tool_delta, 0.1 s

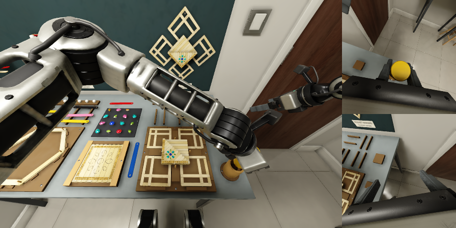R 384 313 357, -27 78 56, 90 0 43, 108. L 237 331 148, 63 77 8, 13 0 -99, 36. Base. Head 0 46. Camera 470, 0 72 70, 100 0 0

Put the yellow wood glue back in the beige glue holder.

R500500500 L486499516500500500495 B500500500 E500499
